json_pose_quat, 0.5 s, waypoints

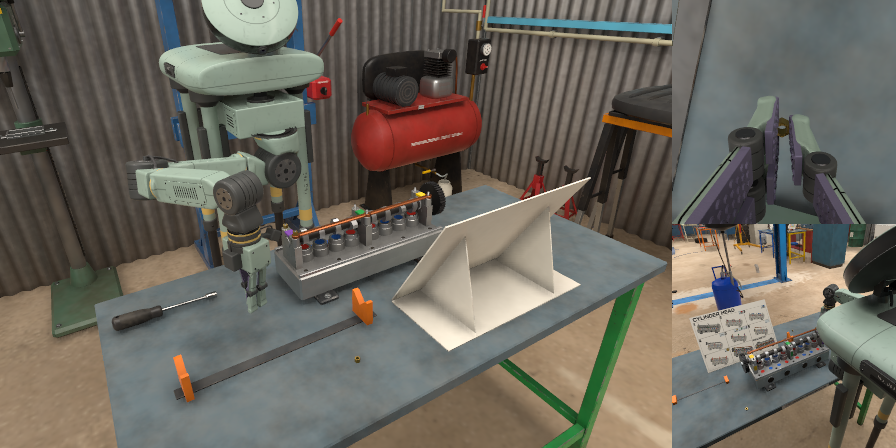R 624 -243 76, 0 0 -100, -94 -33 0, 6. Base. Camera 1372 -467 652, -77 44 -47, 51 86 -3
{"arm": {"position": [0.624, -0.243, 0.076], "rotation": [0.000, -0.816, 0.578, -0.003], "gripper": 0.006}, "base": [0.000, 0.000, 0.000]}

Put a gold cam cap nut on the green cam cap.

{"arm": {"position": [0.614, -0.186, 0.179], "rotation": [0.001, -0.953, 0.303, 0.001], "gripper": 0.005}}
